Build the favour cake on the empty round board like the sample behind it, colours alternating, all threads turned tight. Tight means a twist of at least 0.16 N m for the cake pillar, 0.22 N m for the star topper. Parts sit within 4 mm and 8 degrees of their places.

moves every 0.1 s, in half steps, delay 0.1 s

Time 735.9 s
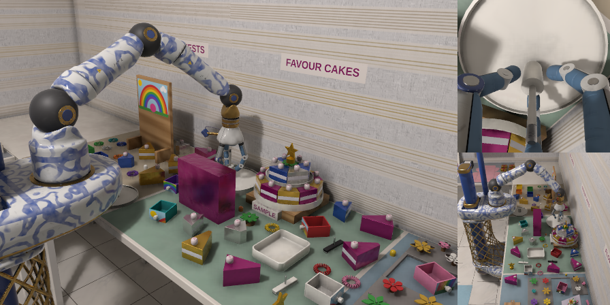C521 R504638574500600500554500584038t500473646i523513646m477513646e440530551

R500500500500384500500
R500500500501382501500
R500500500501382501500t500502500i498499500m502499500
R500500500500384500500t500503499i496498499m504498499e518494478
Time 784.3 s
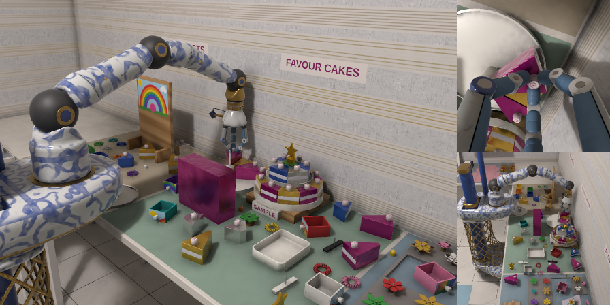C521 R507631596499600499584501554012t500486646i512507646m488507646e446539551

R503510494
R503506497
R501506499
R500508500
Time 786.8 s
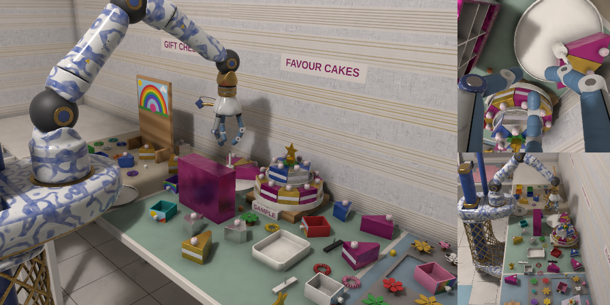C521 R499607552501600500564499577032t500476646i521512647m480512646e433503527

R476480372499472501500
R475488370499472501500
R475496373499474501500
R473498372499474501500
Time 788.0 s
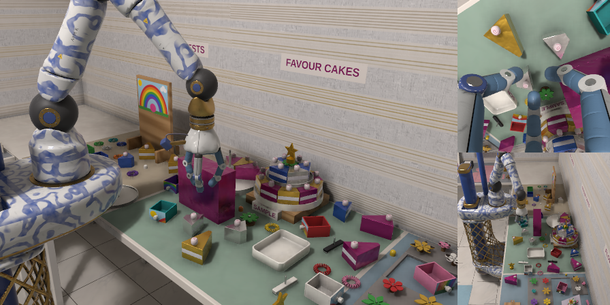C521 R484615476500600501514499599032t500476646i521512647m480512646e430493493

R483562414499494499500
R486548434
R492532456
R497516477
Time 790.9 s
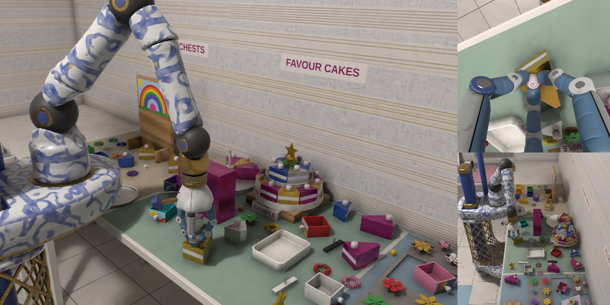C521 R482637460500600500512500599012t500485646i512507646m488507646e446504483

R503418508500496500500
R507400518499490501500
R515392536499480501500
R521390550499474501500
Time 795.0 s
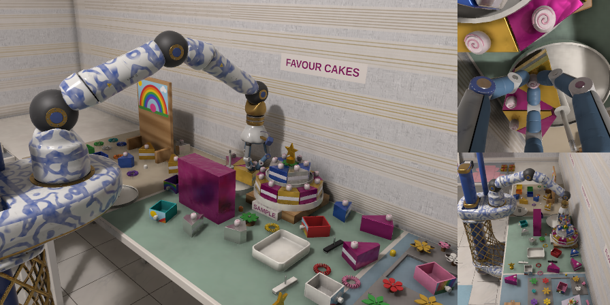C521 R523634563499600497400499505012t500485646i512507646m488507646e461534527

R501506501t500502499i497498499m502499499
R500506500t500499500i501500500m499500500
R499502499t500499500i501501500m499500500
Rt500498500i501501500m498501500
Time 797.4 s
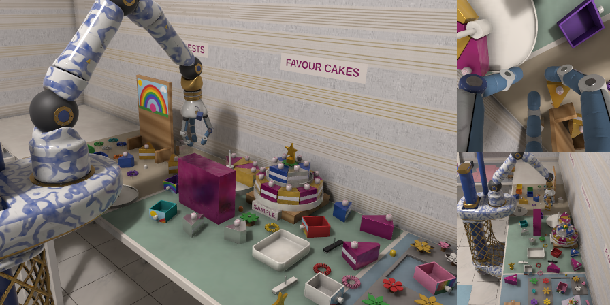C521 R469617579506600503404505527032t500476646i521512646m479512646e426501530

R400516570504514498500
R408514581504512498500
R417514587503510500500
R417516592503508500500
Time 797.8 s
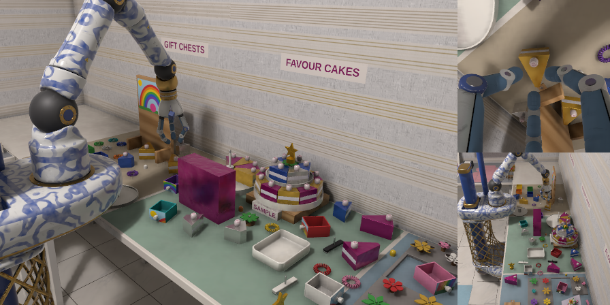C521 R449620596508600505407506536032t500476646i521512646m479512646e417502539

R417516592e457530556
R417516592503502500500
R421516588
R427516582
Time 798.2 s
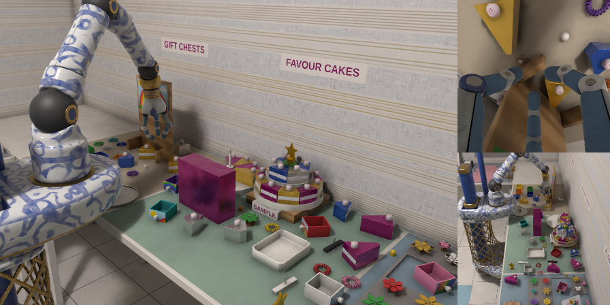C521 R434623613508600505408505538032t500476646i521512646m479512646e411508548

R442514566
R457510548
R475504526
R490502510
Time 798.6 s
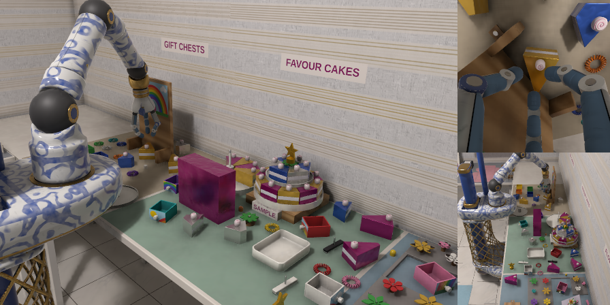C521 R422626626508600505408506538032t500476646i521512646m479512646e404516557

hold
hold
R500498500
hold
hold
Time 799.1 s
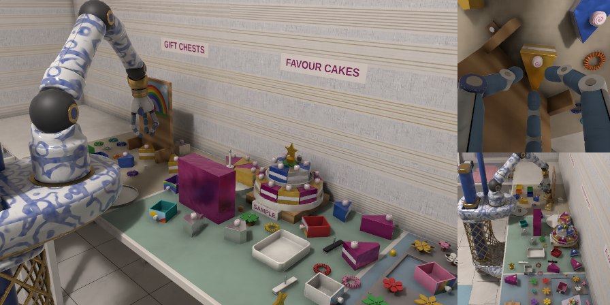C521 R422626626508600506407505538032t500476646i521512646m479512646e404516557

R500498500
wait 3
R501514499
R501532496t500502500i498499500m501499500
R500544494t500502499i497498499m502499499
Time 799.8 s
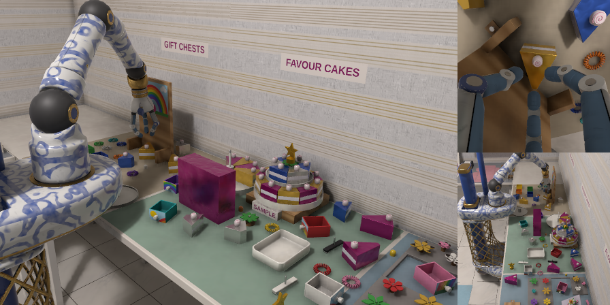C521 R422627626508599506407505538032t500476646i521512646m479512646e405516557

R498546496t500506498i493496497m507496498
R500538497t500500501i500501500m499500500
R500530500t500502499i497499499m502499499
R500518500t500499501i502501502m499501502
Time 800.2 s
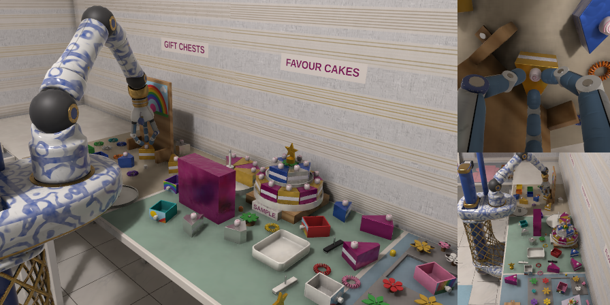C521 R422636625508600506407505538023t500480645i516510645m483510645e405520560

R500512500t500504501i499499502m502499502
Rt500503501i498499501
Rt500504500i497498500m504497500
Rt500502499m503498498
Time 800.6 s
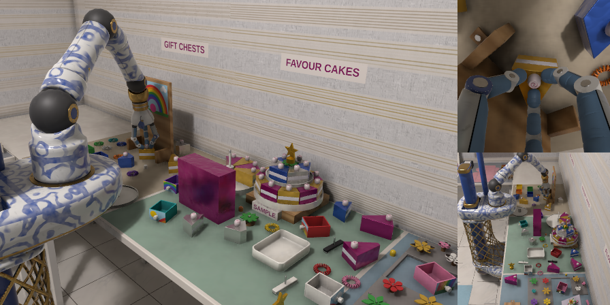C521 R422638625508600506407505538021t500483647i515509646m483510647e405522562

Rt500505498i495497498m507496497
Rt500508497i491494496m510494495
Rt500509496i489494494m511494494
hold
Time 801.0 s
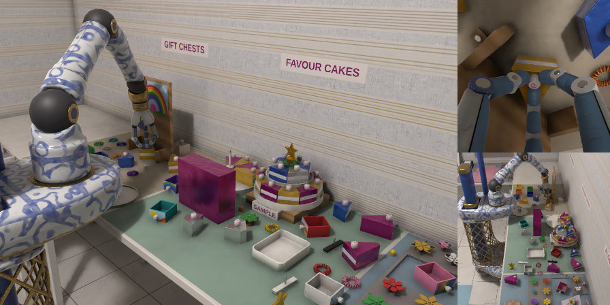C521 R422639625508600506407505538013t500486646i513507645m487507645e405522562

Rm509495495
hold
hold
R500476500
R501450496
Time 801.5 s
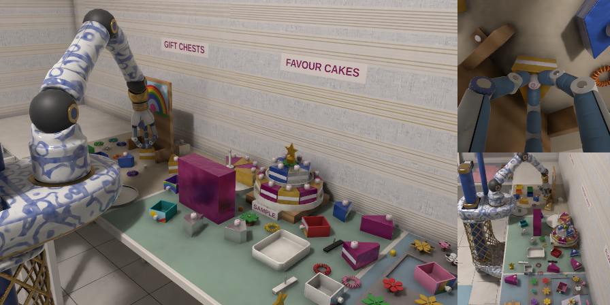C521 R422638625508600506407505538012t500486645i512507645m488507645e405521561

R510426484
R522418466
R540436436e507440443
R553464410499504501500
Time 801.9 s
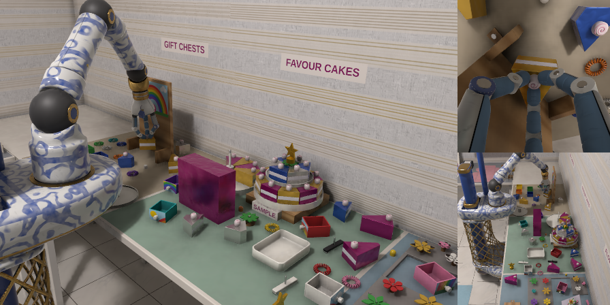C521 R424625622508599506408505538012t500486645i512507645m488507645e406513555

R557482403500522503500
R556488410499542504500
R546490423500560506500
R536492440499568507500
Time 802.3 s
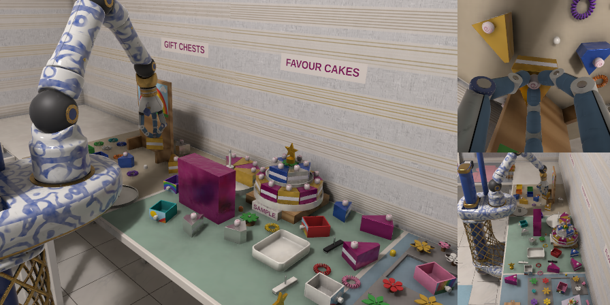C521 R435620603507600506414503551012t500486645i512507645m488507645e409503543

R533494448499570507500
R532494453499570504500
R534496455499572504500
R537498464499572504500
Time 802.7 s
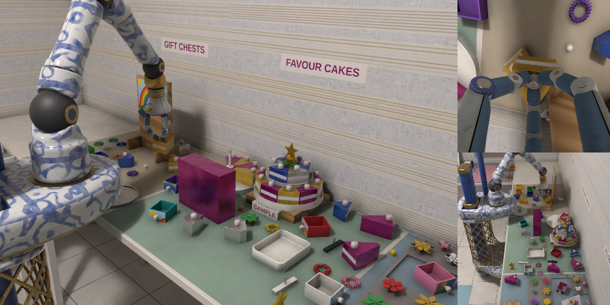C521 R442618591505600503450500586012t500486645i512507645m488507645e409500538

R545500482499570504500
R554500499497572503500
R558500509497572503500
R560500510497572503500e513530535
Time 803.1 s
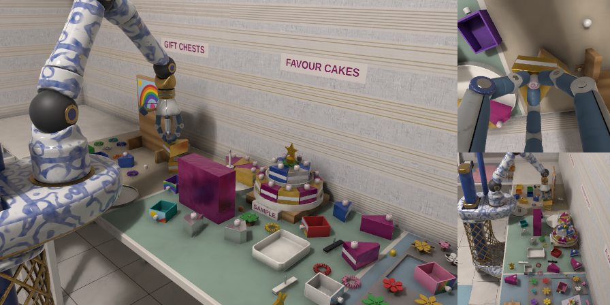C521 R453618587502600499506501600012t500486645i512507645m488507645e412503541

R560500510497572503500
R558502512497570500500
R560502510497570500500
R560500510497572500500
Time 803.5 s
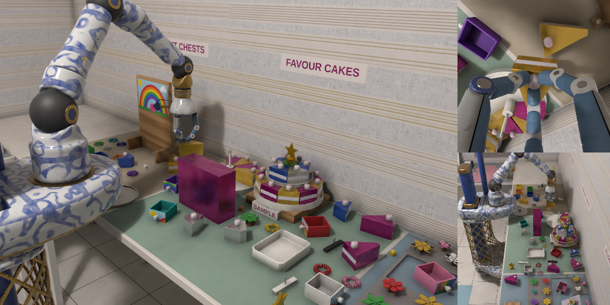C521 R465618589500600497555503584012t500486645i512507645m488507645e416510548

R560500510496572499500
R560500510496572499500
R558500509496570499500
R558500509496570499500
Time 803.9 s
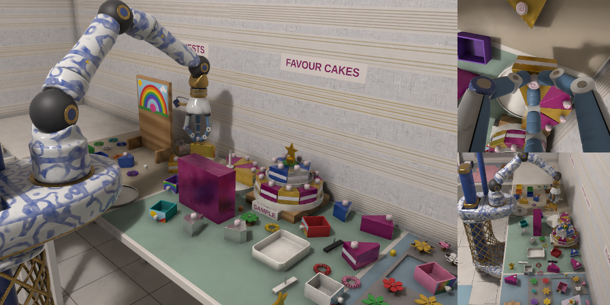C521 R478618592497600494589505545012t500486645i512507645m488507645e422519554

R560502510494564497500
R558506512494554497500
R550514509497534497500
R534522505i491494495
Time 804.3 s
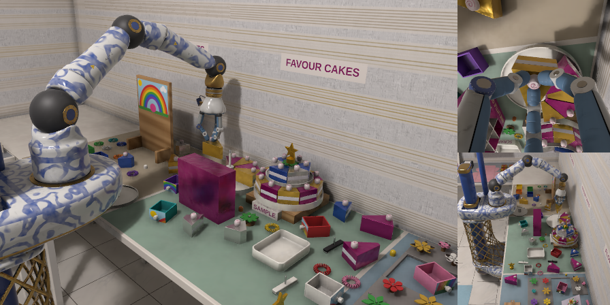C521 R488619593495600492600505507012t500486645i512507645m488507645e428527557

R516516501
hold
hold
R499498501
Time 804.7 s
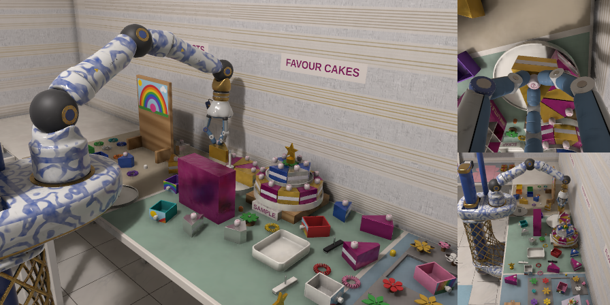C521 R493622594495600492600505501012t500486645i512507645m488507645e432532558

R500500500
R500506500503500500500
R500514497
R500528497
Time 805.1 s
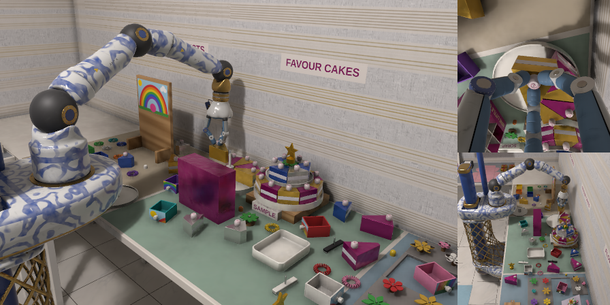C521 R493623594495600493600505501012t500486645i512507645m488507645e432532557

R499538499
R500540500
R501534499e502520510
R503524497
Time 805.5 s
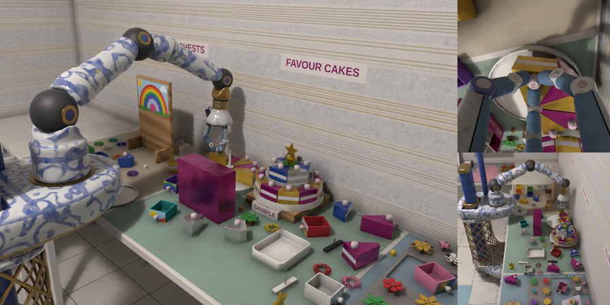C521 R493630594495600493600505501012t500486645i512507645m488507645e433534558

R504512498
R503508497
R500508500
R500508503
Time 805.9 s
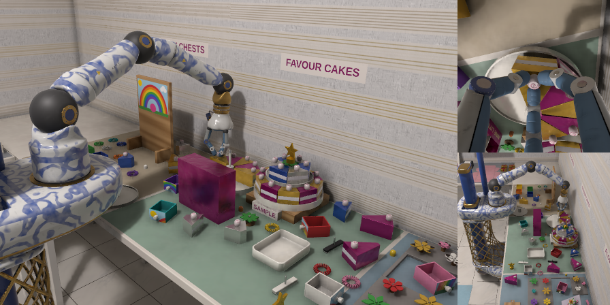C521 R494634593495600493600505501012t500486645i512507645m488507645e433537559

R500506503t500506498i493496497m507496497
R501506501t500502499i498499499m502499499
R500504500t500499500i501500500m499500500
R500500500t500499500i501500500m499501500
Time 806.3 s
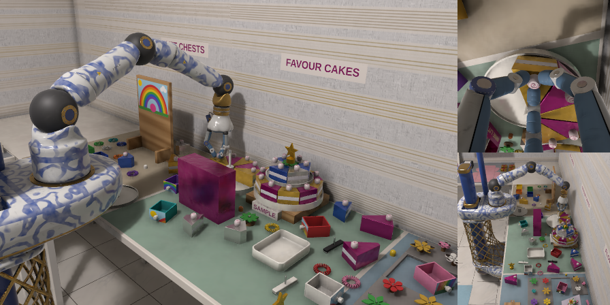C521 R494635594495600493600505501014t500486646i513508646m487507645e434538560

R500496500t500498500i501501500m499501500
R500496500t500498500i502501500m498501500
Rt500497500
Rt500497500i502501500m498501500
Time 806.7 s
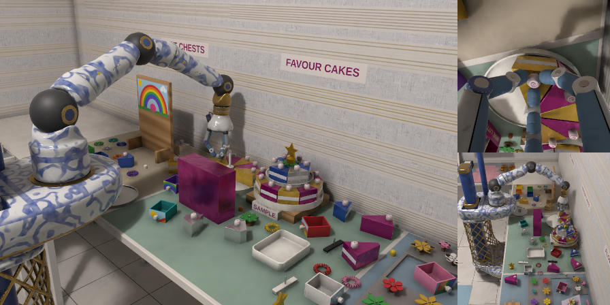C521 R494635594495600493600505501020t500481646i516509646m485509645e434538560

Rt500497500i502501500m498501500
R500496500i502501501m497501501
R499476499t500498501i502501501m498501501
R496452496t500496501i504502501m496502501
R486424486
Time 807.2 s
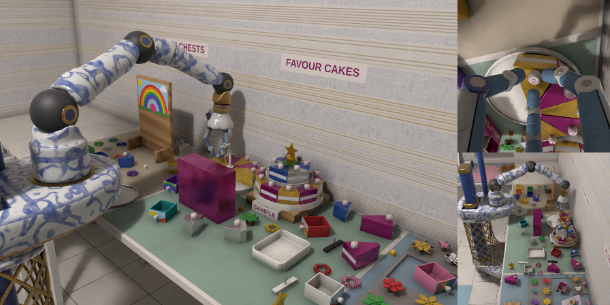C521 R493631594495600493600505501025t500479646i518510646m482510646e433537559

R475404476
R468394467i501501500m499501500
R464392463
R465398464
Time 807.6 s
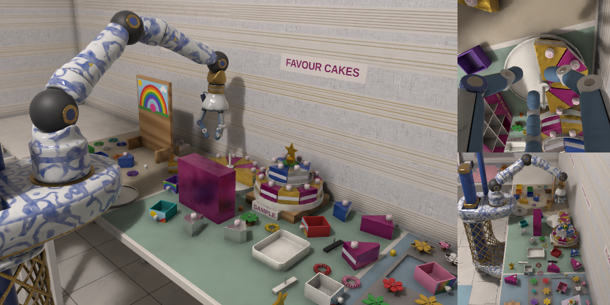C521 R487609588496600494600504501032t500476647i520512647m480512647e424518552

R467408465e460442467
R473432474e467460474
R481456482e480474481
R491478489e490488490
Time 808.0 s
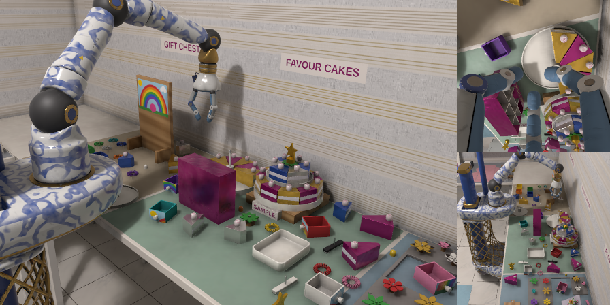C521 R482594582496600494600504501032t500476647i520512647m480512647e417508546

hold
hold
hold
hold
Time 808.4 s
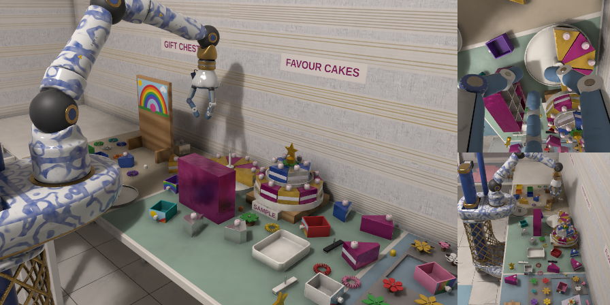C521 R481593581495600493600505501032t500476647i520512647m480512647e417508546

hold
B500498500
B500491500
B500481500
B500471500
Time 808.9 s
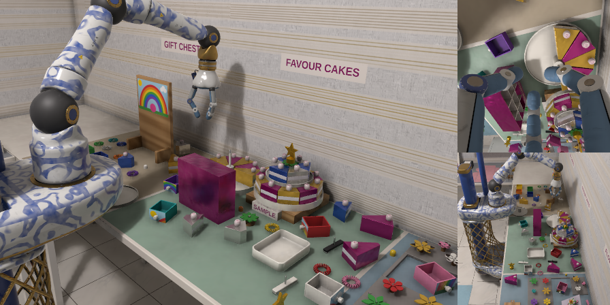C521 R482593580496600493600505501032t500476647i520512647m480512647e418508545

B500463500
B499456500
B499449500
B499444500
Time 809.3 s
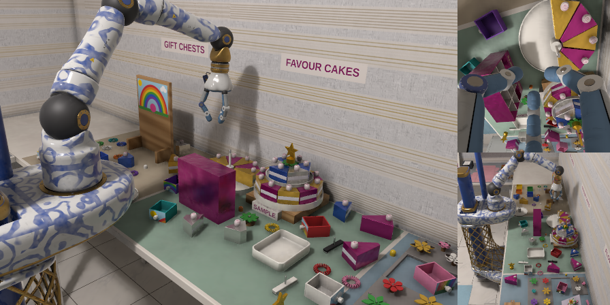C521 R494593568495600493600505501032t500476647i520512647m480512647e428508535

B500441500
B500440500
B500441500
B499444500
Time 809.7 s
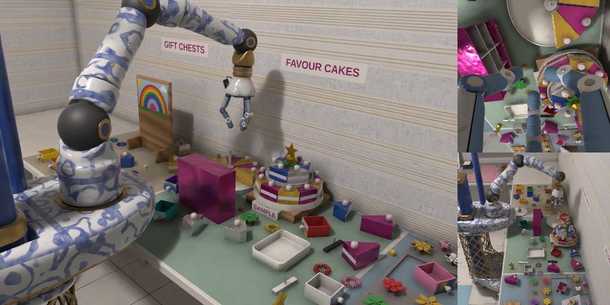C521 R511593550495600493600505501032t500476647i520512647m480512647e445508517

B499448500
B500453500
B500460500
B500469500
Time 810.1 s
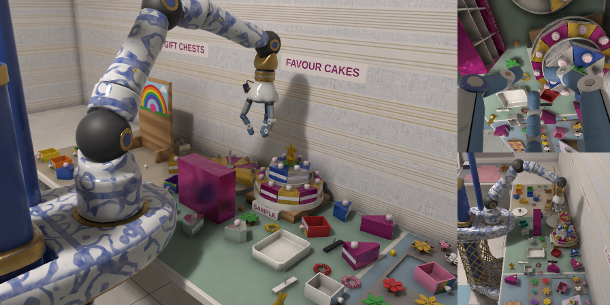C521 R526593535495600493600505501032t500476647i520512647m480512647e460508501

B500478500
B500488500
hold
hold
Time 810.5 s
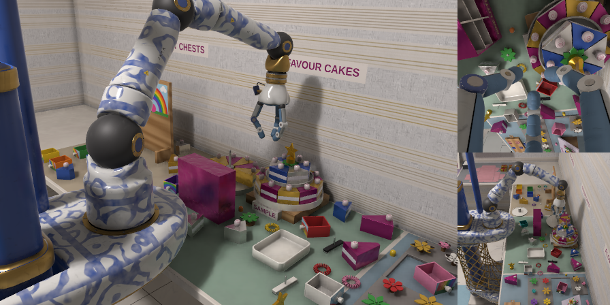C521 R532593529495600493600505501032t500476647i520512647m480512647e467508494

hold
hold
hold
hold
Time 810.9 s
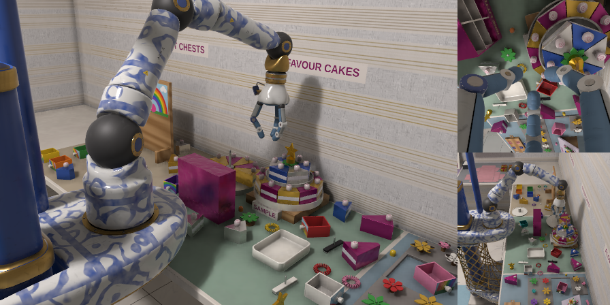C521 R532593529495600493600505501032t500476647i520512647m480512647e467508494

R515492493501486499500
R532486484503470497500
R550484473504452498500
R563488466506438497500
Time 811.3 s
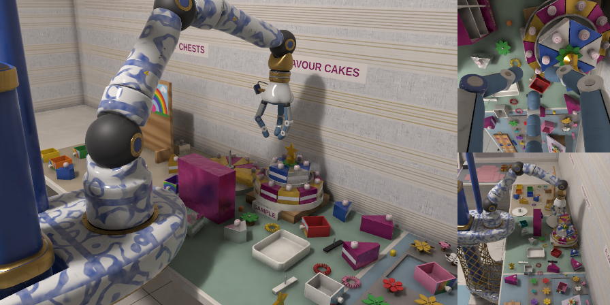C521 R536591527497600494599503516032t500476647i520512647m480512647e469508493

R571494463504430496500
R573498462503428494500
R574504463501428493500
R576510462503426491500
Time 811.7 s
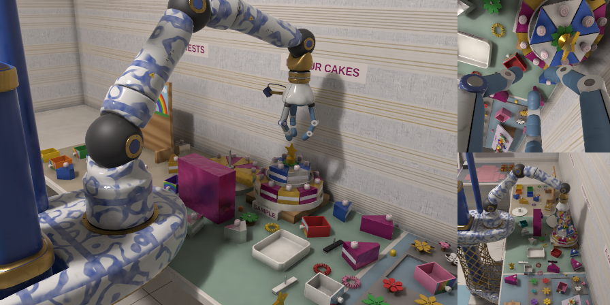C521 R553591519504600497575499566032t500476647i520512647m480512647e480508486

R576522462500426492500
R574532460500426492500
R574542463498426490500
R576546462497426489500
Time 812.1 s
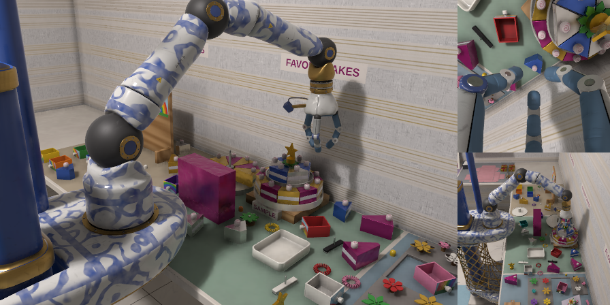C521 R569597511510599501530496595032t500476647i520512647m480512647e490512481

R574548463494428489500e551532482
R574550463494428489500e550536479
R573550462494428489500e552538475
R574550460493428487500
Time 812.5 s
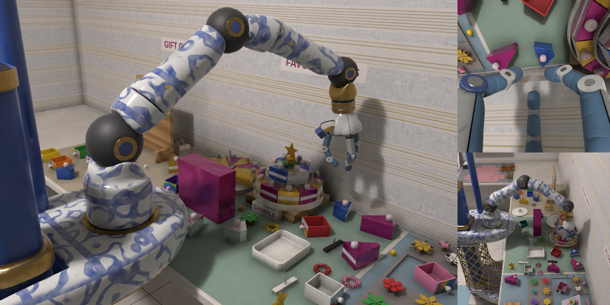C521 R583606504515599503484500599032t500476647i520512647m480512647e499517478

R576550462491428486500
R576552462491430486500
R577556460491442489500
R576556462493458490500
